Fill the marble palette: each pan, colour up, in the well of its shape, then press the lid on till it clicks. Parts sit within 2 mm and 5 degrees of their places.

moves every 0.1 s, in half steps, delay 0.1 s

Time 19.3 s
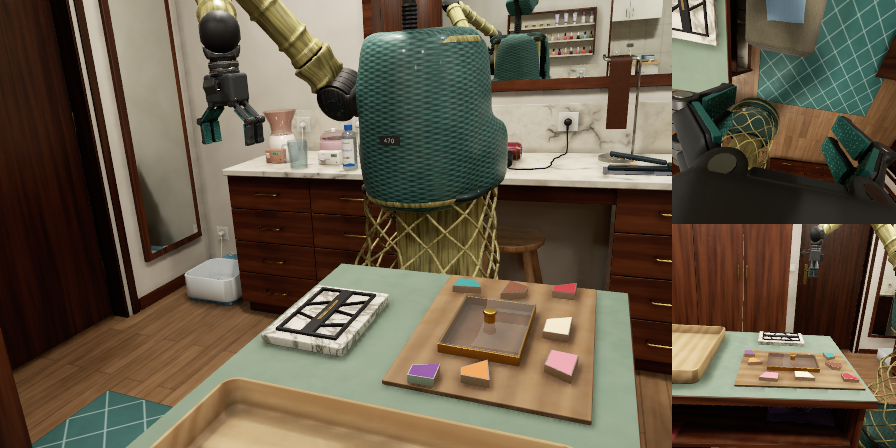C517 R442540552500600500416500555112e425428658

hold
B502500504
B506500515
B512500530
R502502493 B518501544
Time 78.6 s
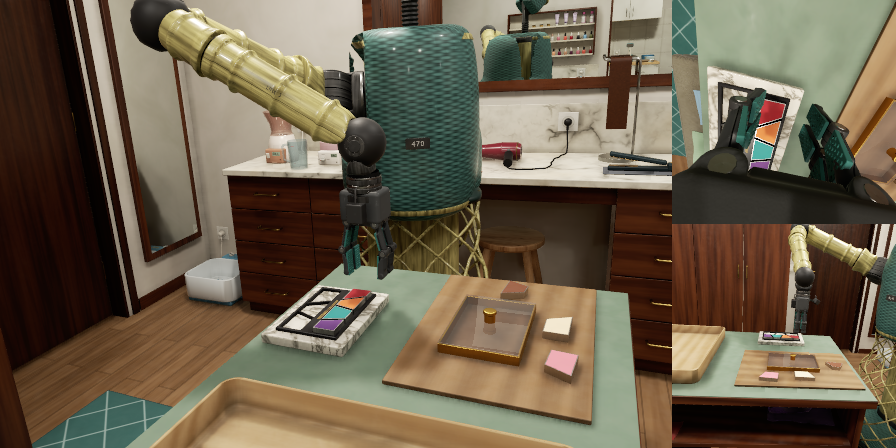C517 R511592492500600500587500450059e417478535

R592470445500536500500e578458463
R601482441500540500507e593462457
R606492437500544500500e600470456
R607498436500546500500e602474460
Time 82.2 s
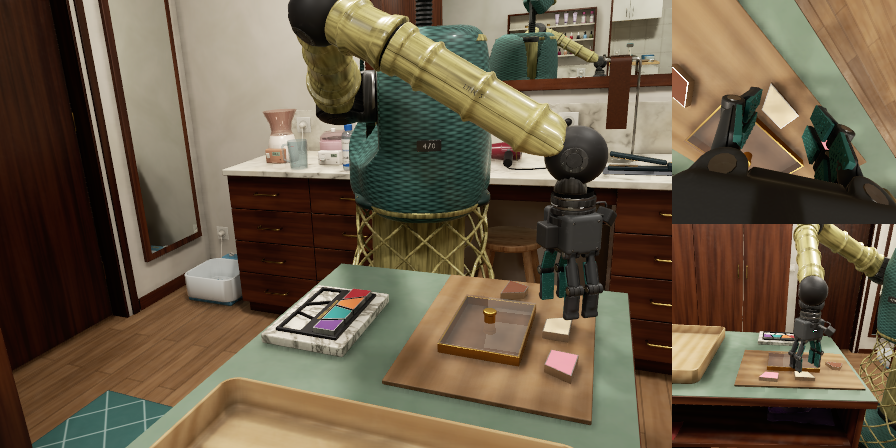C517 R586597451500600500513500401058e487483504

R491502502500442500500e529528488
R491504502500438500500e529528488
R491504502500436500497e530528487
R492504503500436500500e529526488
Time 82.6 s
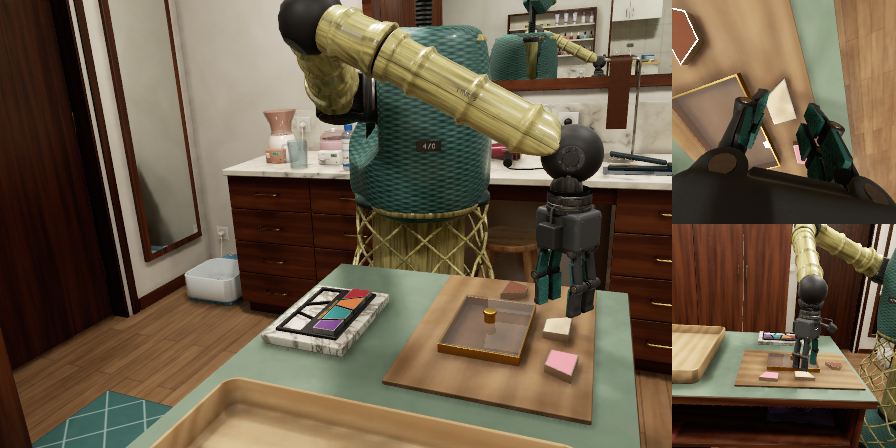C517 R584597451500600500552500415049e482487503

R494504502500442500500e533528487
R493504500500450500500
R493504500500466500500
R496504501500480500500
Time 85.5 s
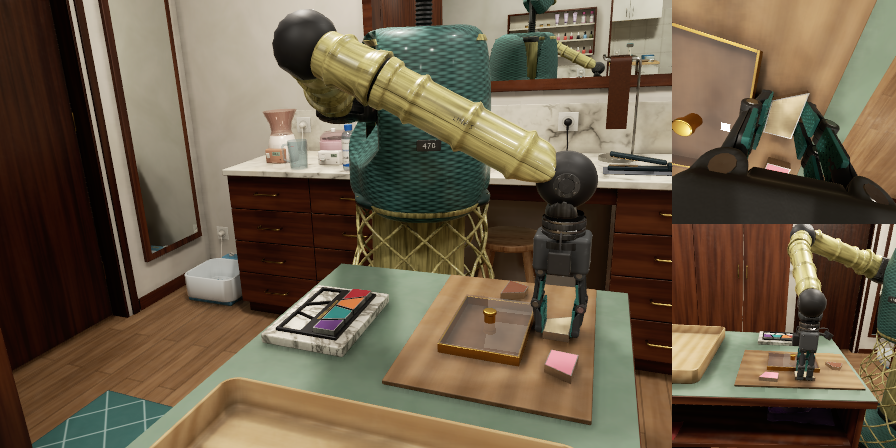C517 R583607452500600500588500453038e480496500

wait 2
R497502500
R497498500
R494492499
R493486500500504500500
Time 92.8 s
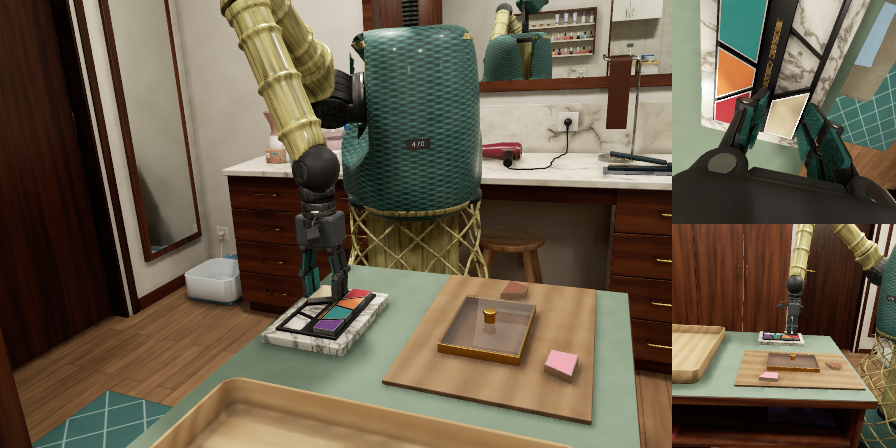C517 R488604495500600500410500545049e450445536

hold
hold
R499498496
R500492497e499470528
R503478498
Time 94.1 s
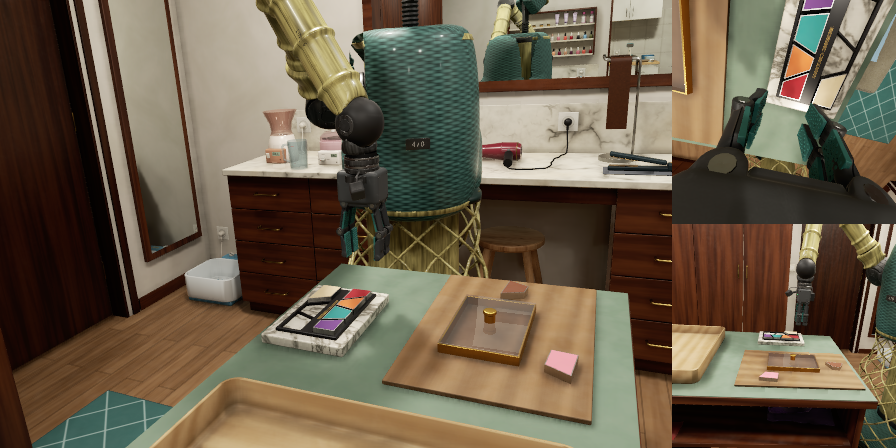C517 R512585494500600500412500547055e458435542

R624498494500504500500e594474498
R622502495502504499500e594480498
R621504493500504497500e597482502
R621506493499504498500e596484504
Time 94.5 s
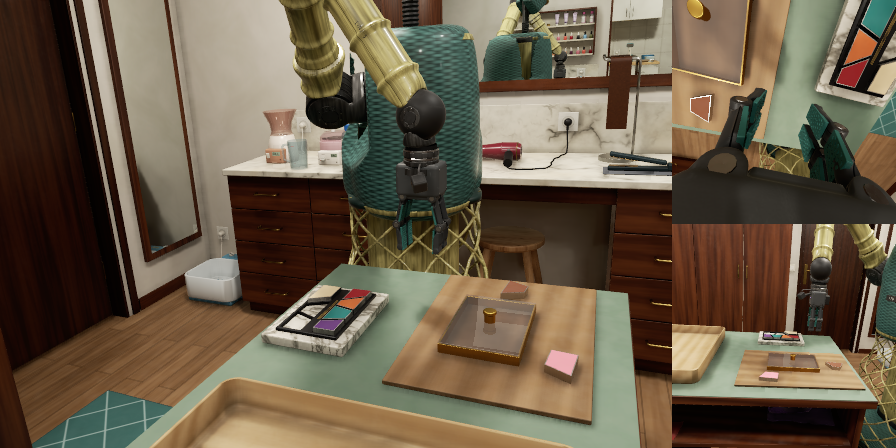C517 R538584494499600500413499549055e479434537

R619508495499504498500
R614514494500504497500
R605518493e585498506
R586526495500502497500e576502505
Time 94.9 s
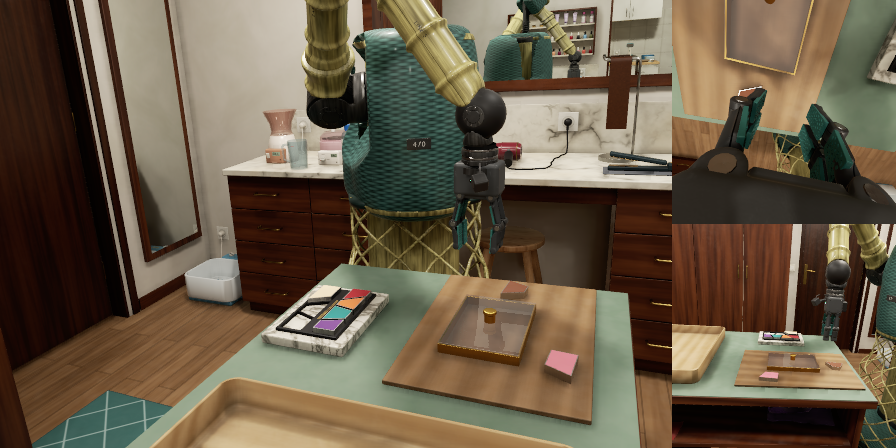C517 R564585493499600500415499552055e499437533

R567530499499502498500e569504505
R544534502e561504504
R524532505
R503524508
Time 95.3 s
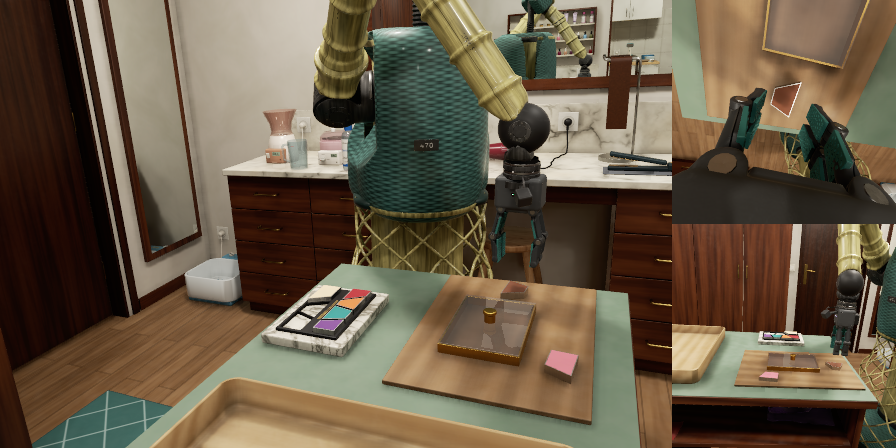C517 R581594491498600501415498553055e512441530

R488516511
R486508508
R496510498
hold
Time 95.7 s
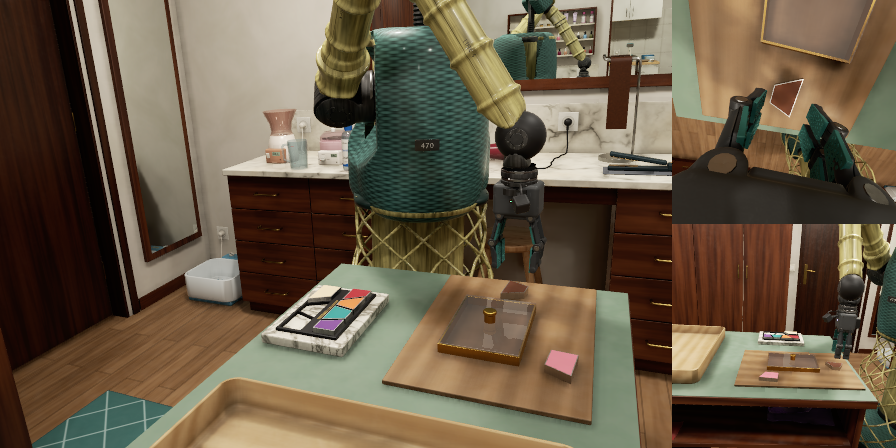C517 R579596494500600499415500553055e514442530

hold
hold
hold
hold
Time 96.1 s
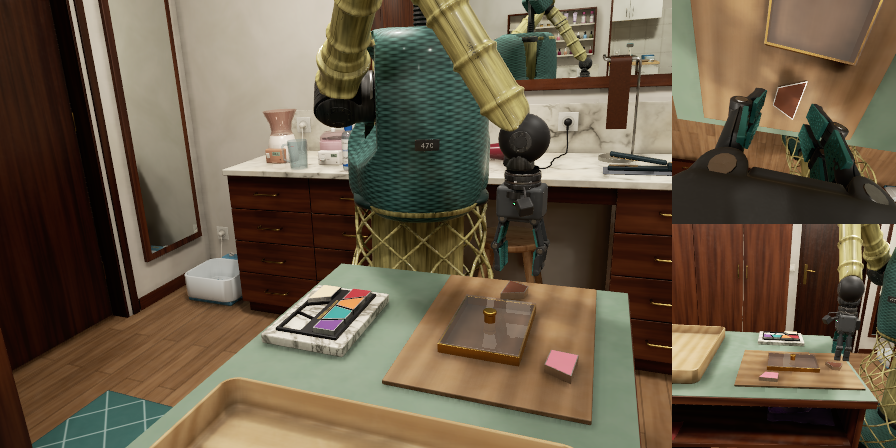C517 R581597492499600500415500553055e515442529

hold
R487498503
R488500501
R493502500
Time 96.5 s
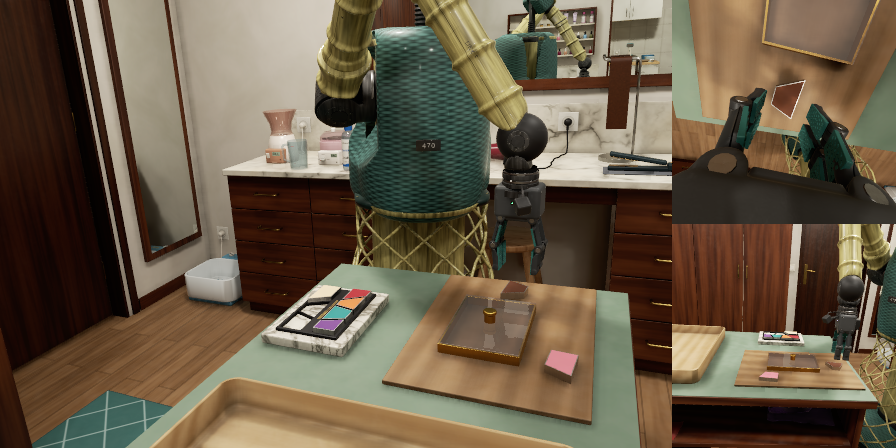C517 R579596493500600500415500553055e513441530

R494500499
R494500499
hold
hold
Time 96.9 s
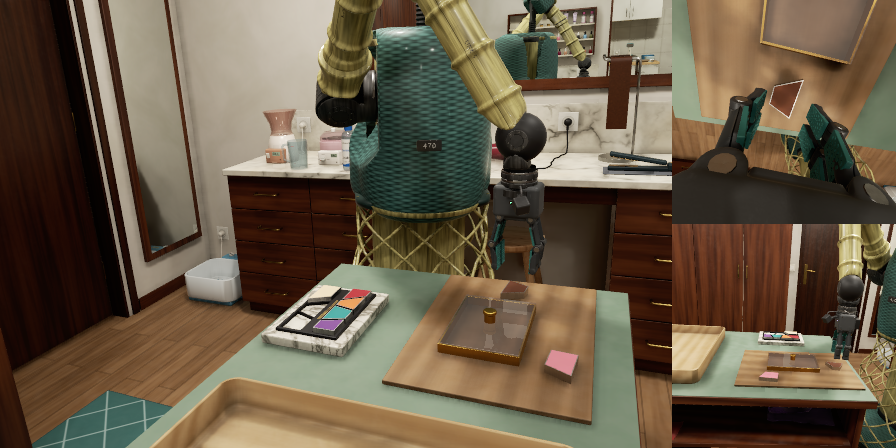C517 R579596493500600500415500553055e513441530

hold
R499520498500502500500
R497536500
R497542500
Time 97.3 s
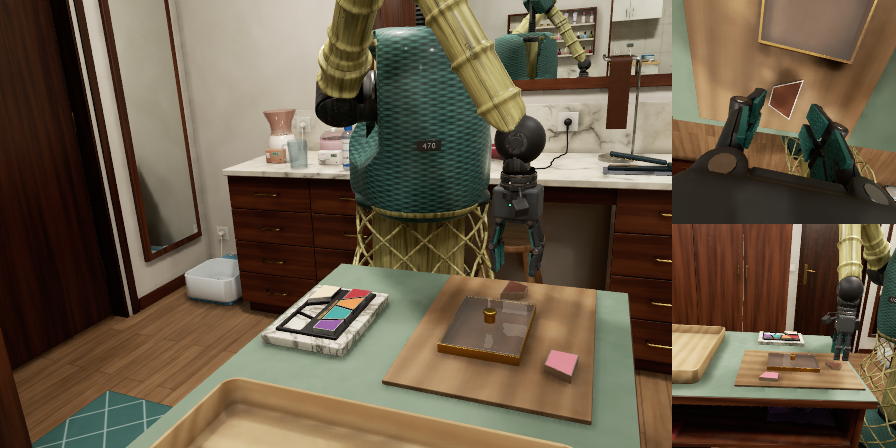C517 R579599493500600500416500554055e514441530

R499538498
R497528500
R497520500
R497512500
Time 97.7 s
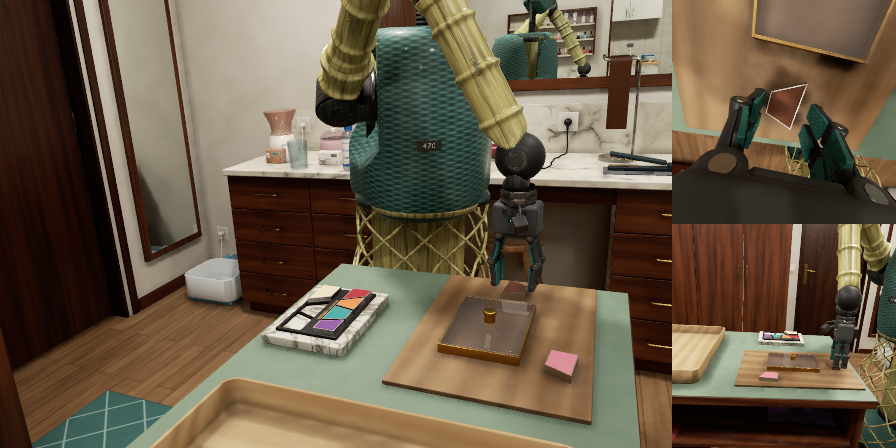C517 R579605494500600500416500554055e518445527

hold
R496504498
R496504498500500500467
hold
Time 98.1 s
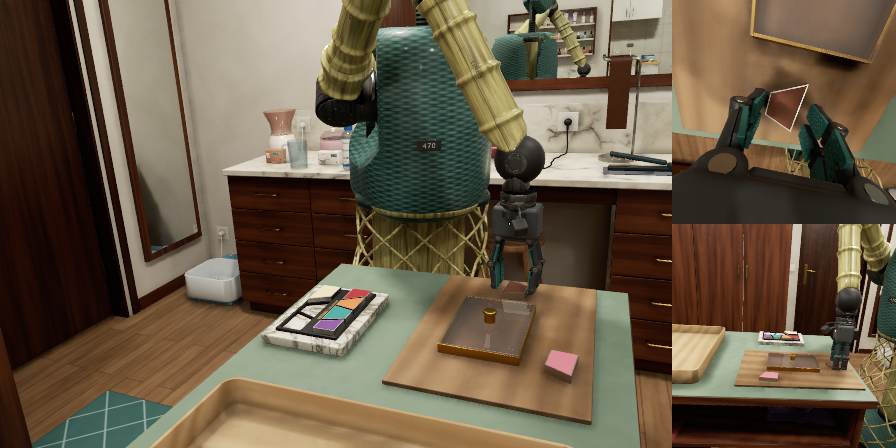C517 R579606494500600500416500554055e519446527

hold
hold
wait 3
R499502498
R500504497
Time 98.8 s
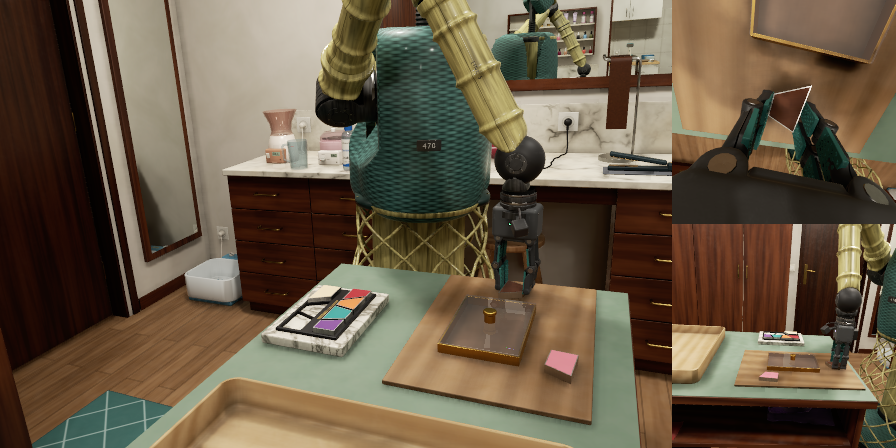C517 R579606493500600500416500554038e519446527

R502506496e531518494
R502506496e530518493
Re535514496
hold
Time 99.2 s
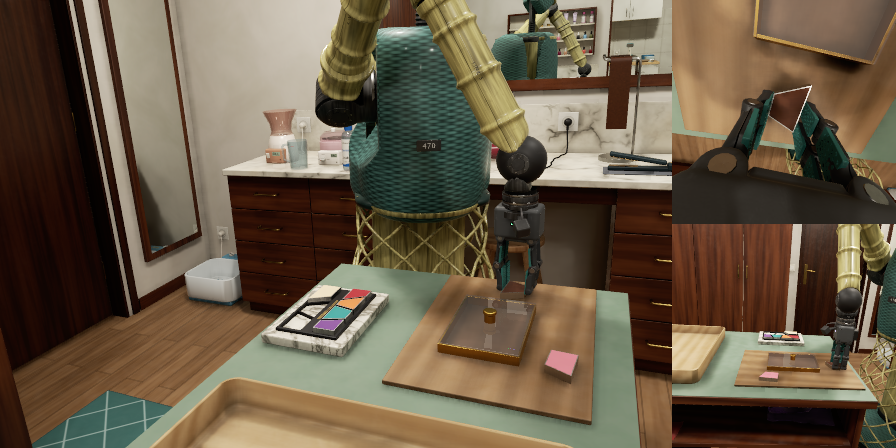C517 R580606493500600500416500554038e518447526

hold
R499504498
R499502498
R497496500
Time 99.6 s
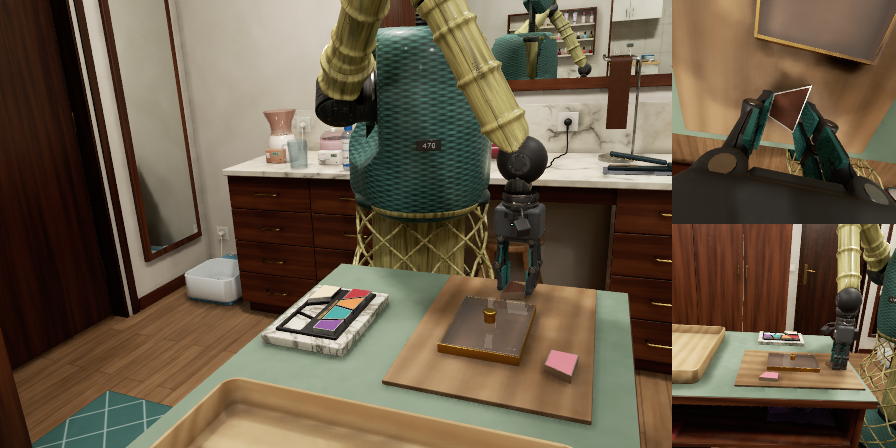C517 R580606493500600500416500554038e518447526

R494486499502496499500
R489472498500490500500
R480462497500484500500
R471450495500474500500
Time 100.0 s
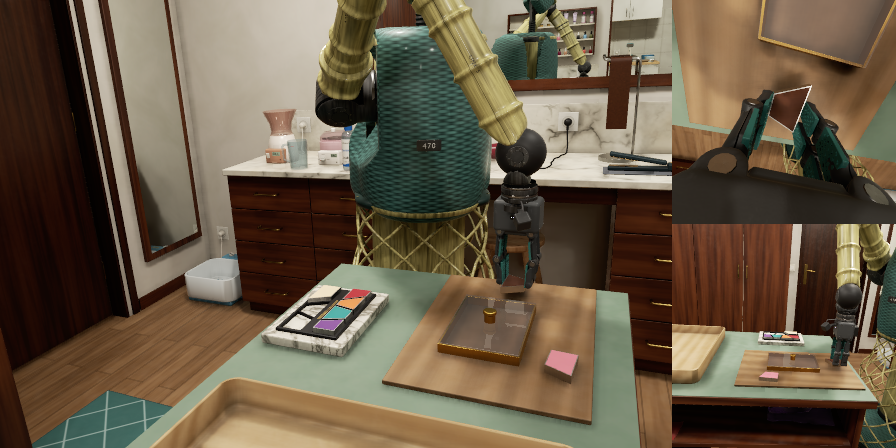C517 R579602493500600500413500549038e515445527

R460446493500464500500
R446446491502452499500
R434454490502442499500e425504494
R426464489500434500500e420514491
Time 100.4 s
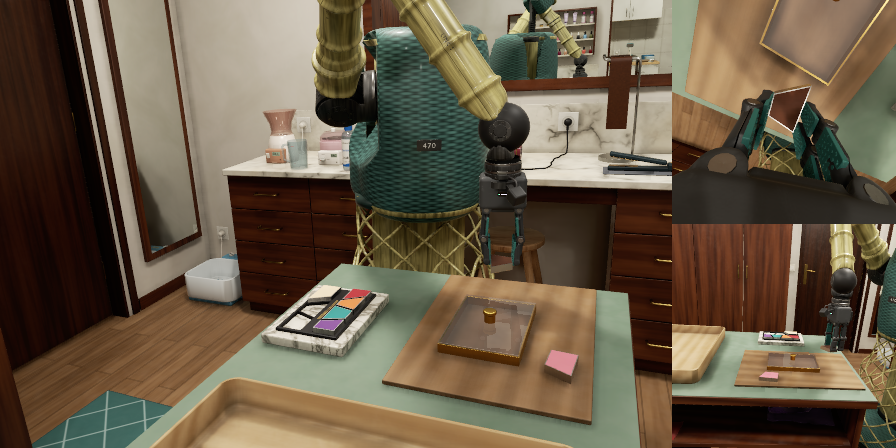C517 R570590492500600500402500521038e499440529

R420474488501430502500e424520490
R420484488501428502500e430526488
R420492488500428500500e434530490
R420498488500426500500e440532490
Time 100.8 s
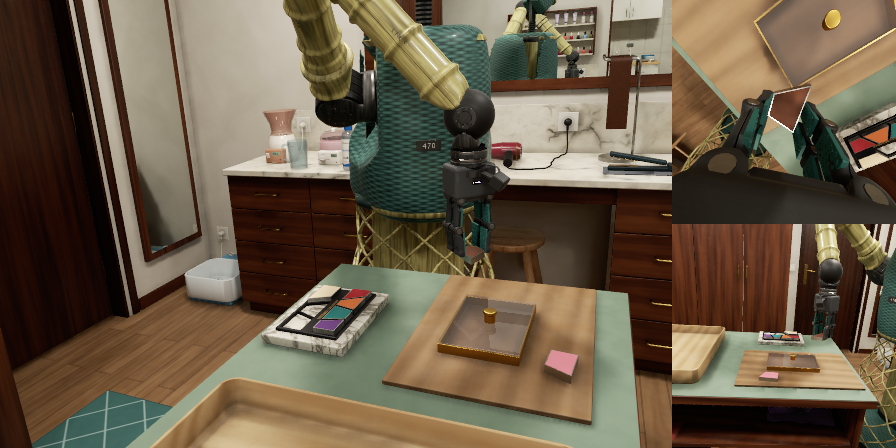C517 R554584489500600500405500468038e472444529

R420500488500426500500e446534491
R423500488498426501500e450532493
R424502490498426501500e455532497
R427504490501426502500e459530499
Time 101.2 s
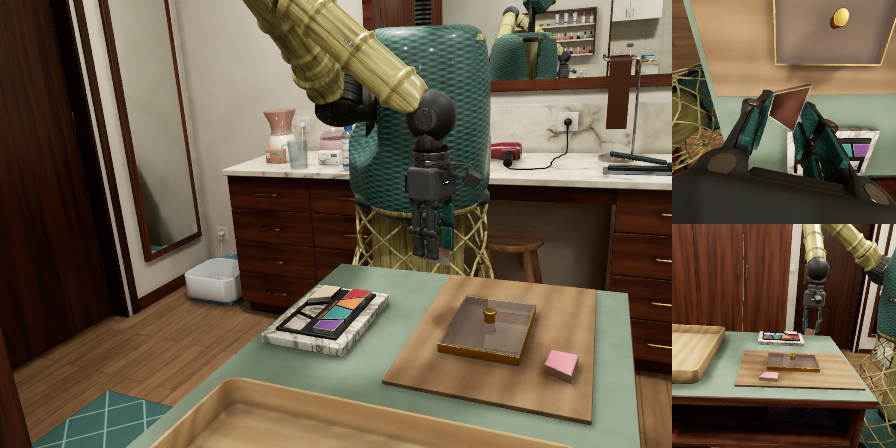C517 R535584487500600500442500419038e443454532

R428504487501428502500e462530499
R428506485500426500500e460528503
R429506483500426500500e459526509
R429508483501426502500e460526513
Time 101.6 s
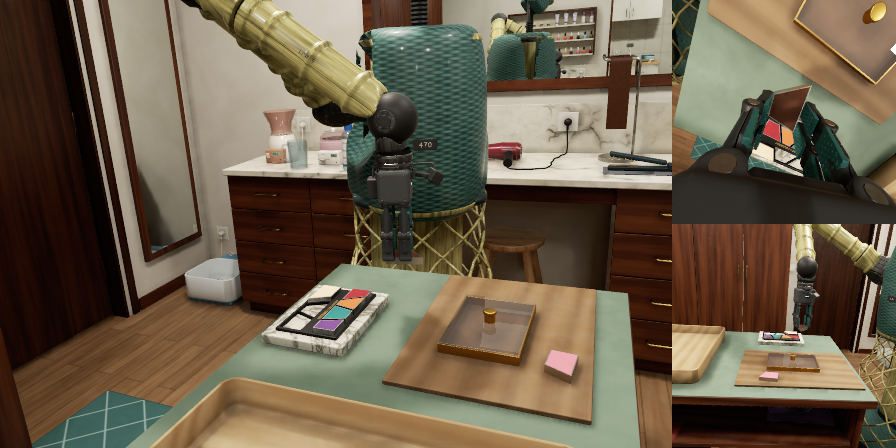C517 R521583486501600500486500401038e430461534

R430508481501426502500e456522521
R433512478501426502500e449522529
R436516476500428503500e442522539
R435522477500430503500e436522548
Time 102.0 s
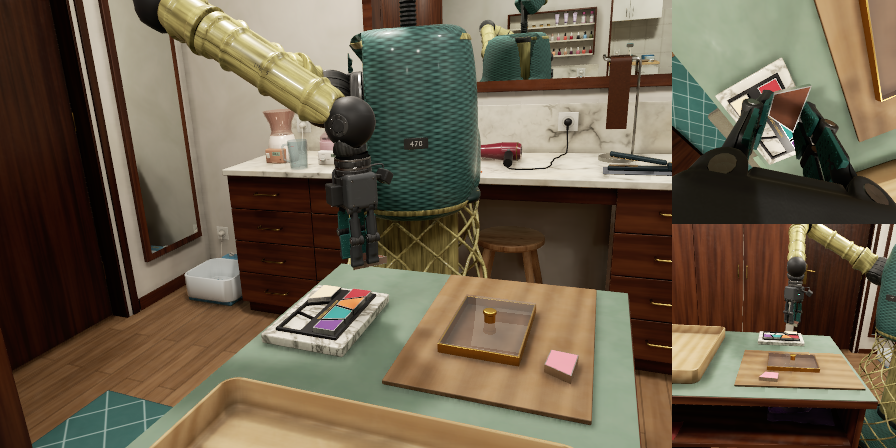C517 R501585483501600500546499411038e415472539

R428522485501432502500e432526552
R423526491500440500500
R427534493499448498500
R444538495500458500500
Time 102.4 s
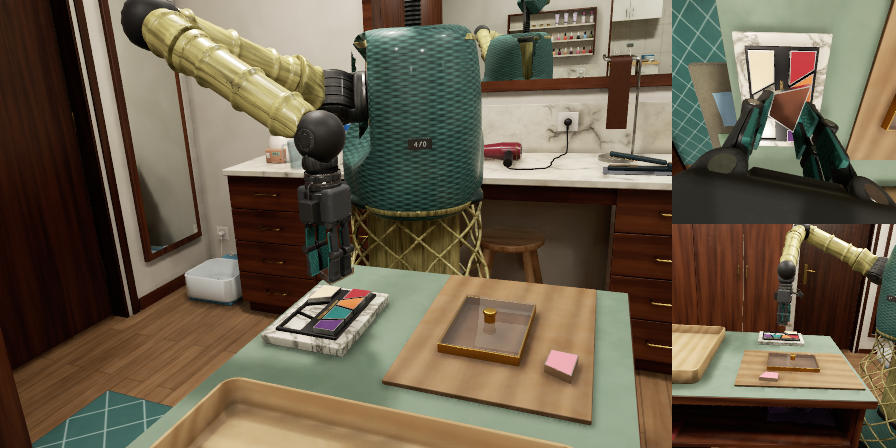C517 R487590480501600500580500440038e404480546

R462538493500470500500
R482536489500480503500
R490530493501488502500
R493522498500494500500e483502521
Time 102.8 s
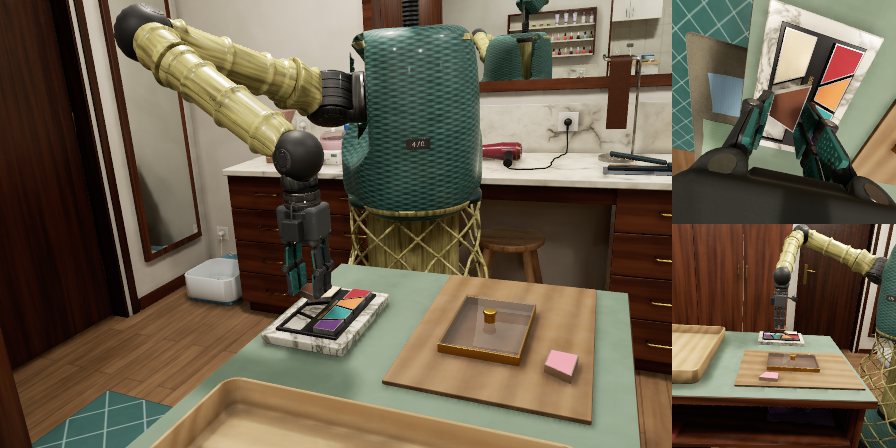C517 R481596479500600500589500454038e402484546

R494516499
hold
R500504497
R500506497
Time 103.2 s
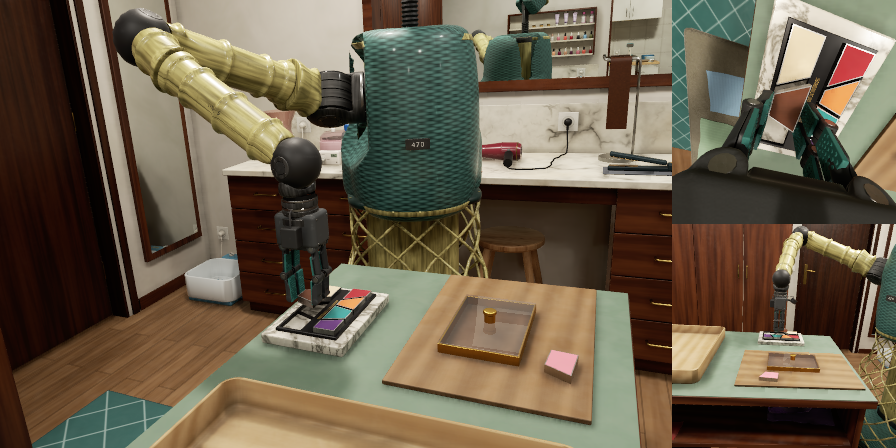C517 R481599480500600500590500456038e402486546

hold
R499506498
R500506497
hold
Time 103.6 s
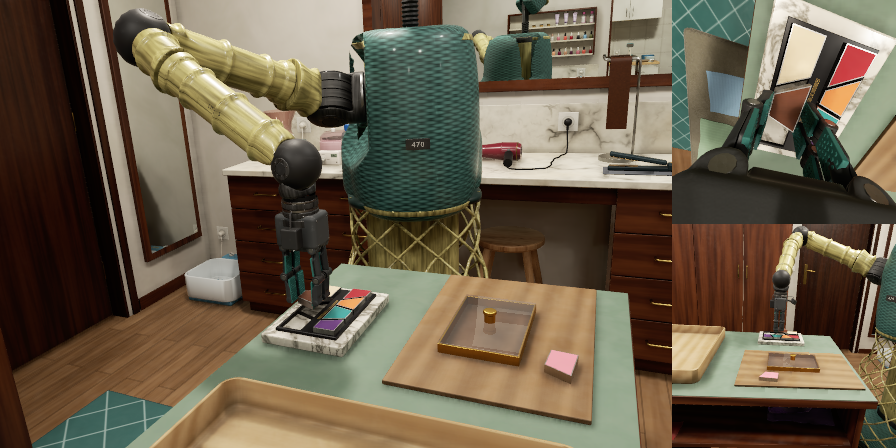C517 R480599480500600500590500456038e402486546

hold
hold
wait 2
R502504496
hold
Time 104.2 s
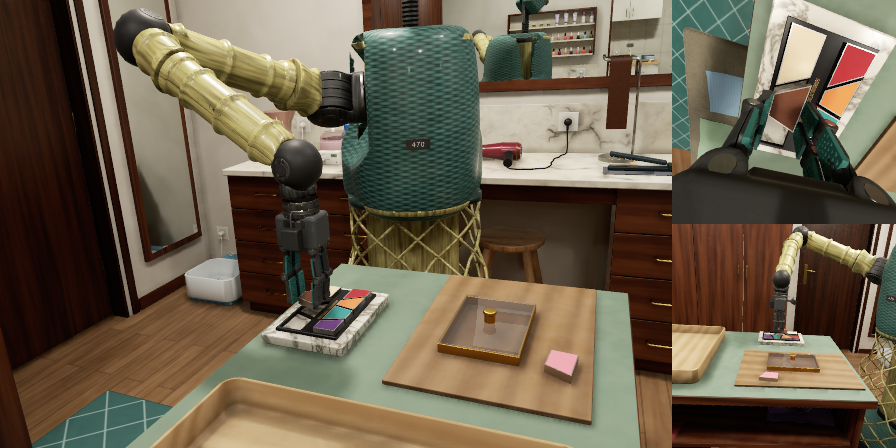C517 R481599480500600500590500456038e402486545

hold
hold
R500506500
R498508501
R499512498
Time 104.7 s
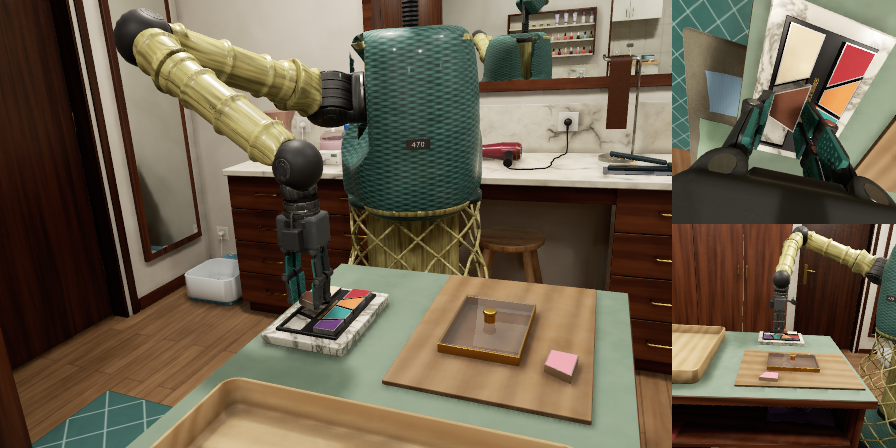C517 R481600480500600500590500456038e402486545

R500514497
R500516497
R499514498
R499512498
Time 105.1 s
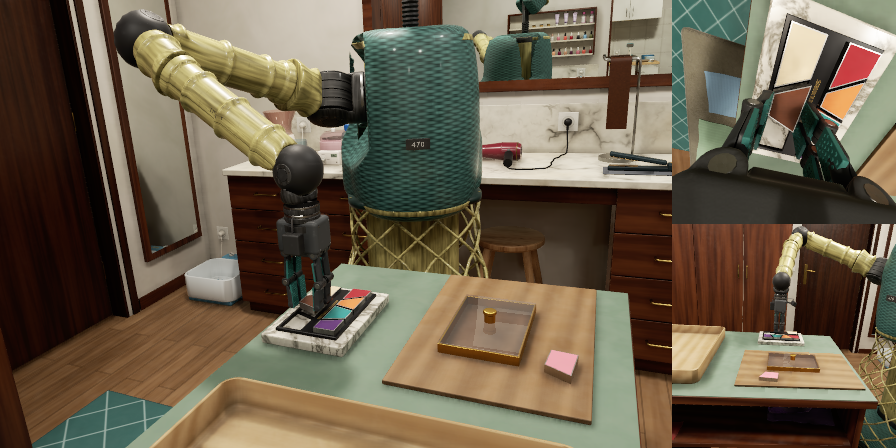C517 R481602480500600500590500456038e402487544

R499512498
R500512497
R500512497
hold
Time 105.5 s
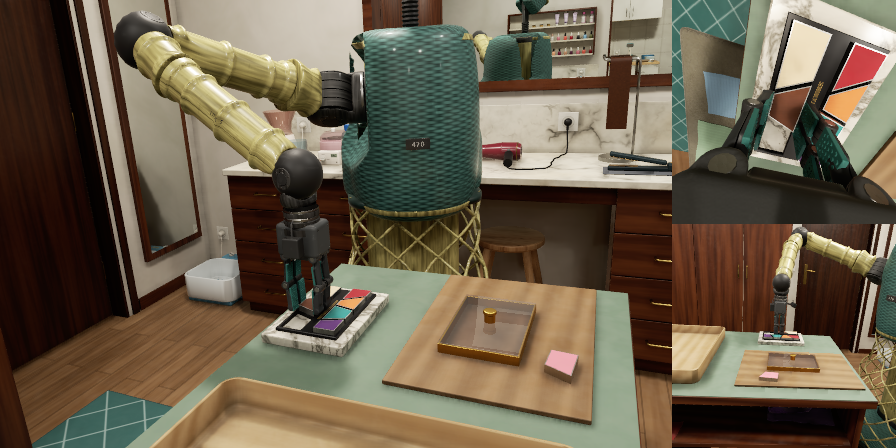C517 R481604480500600500590500456038e402488544

hold
R500504497500500500511
hold
hold
hold
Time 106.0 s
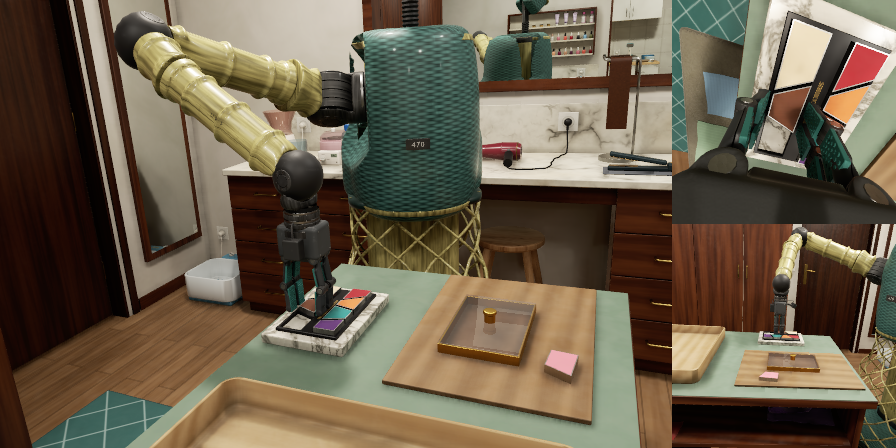C517 R481604480500600500590500456049e402488544

hold
R499504496
hold
hold
hold
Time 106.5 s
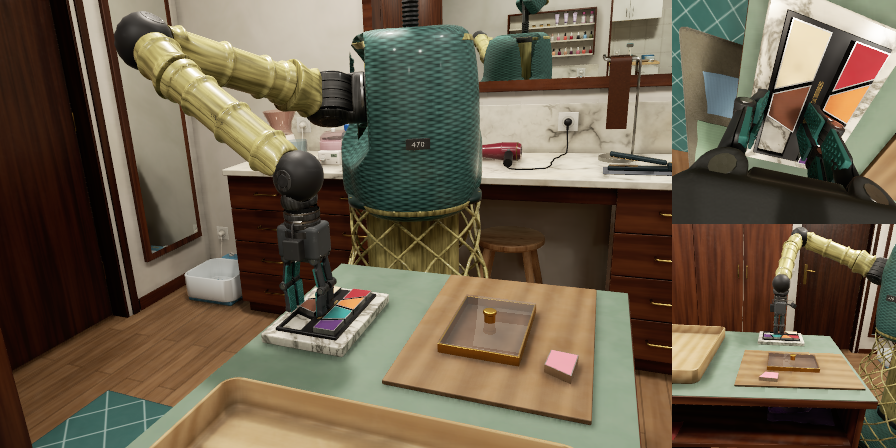C517 R481604480500600500590500456049e403488544

R499498498
R500490497
R504478495e485480527
R511464492e489474526
R523452485e503462518
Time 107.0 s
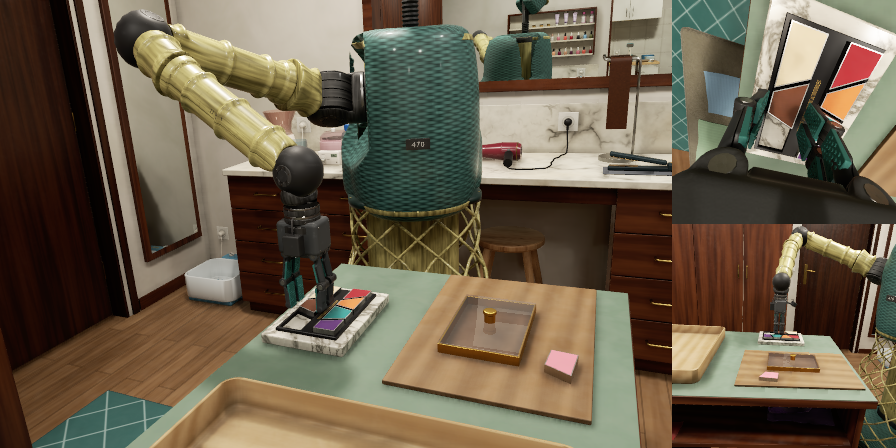C517 R481601480500600500590500456049e402487544

R541444474500502500503e516458505
R562446460e533456487
R580456449501502502500e551460468
R592470442501502502500
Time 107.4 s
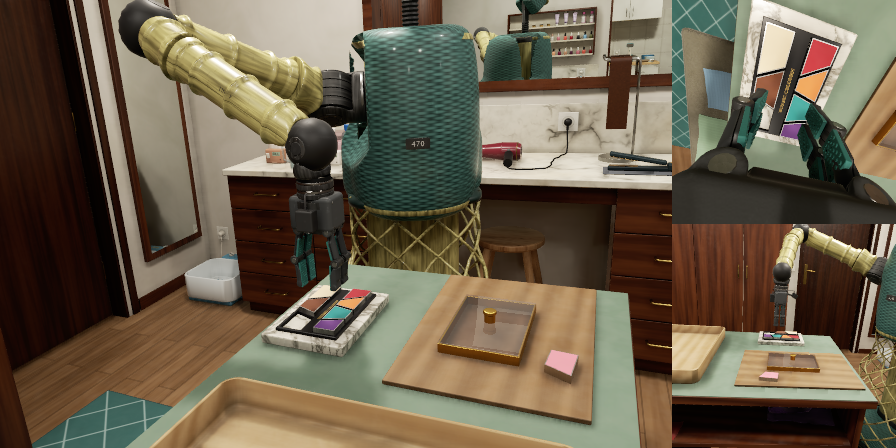C517 R492588474500600500589500455052e412480538

R600482436500504500500
R606492434e581478448
R609498435499504498504e584486449
R607504433499504498500e585492450
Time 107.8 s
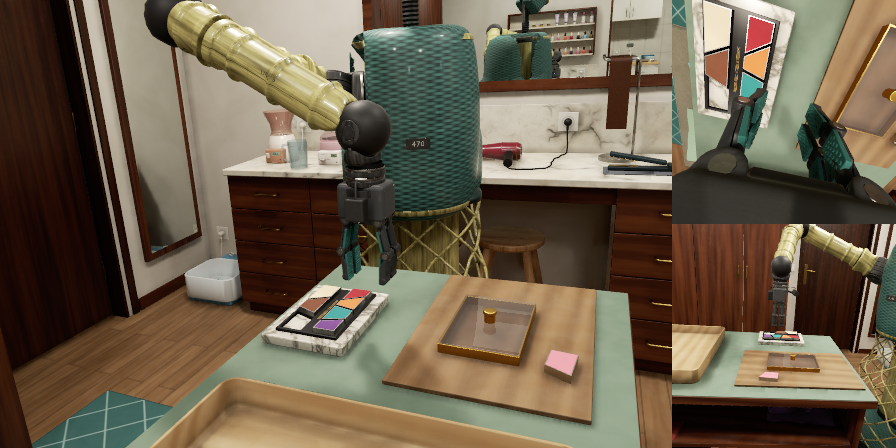C517 R511584462500600500588501453052e427479527

R607504433499504498500e586492455
R607504433e590494459
R606506434498504501500e592496462
R606506434497504500500e595498466
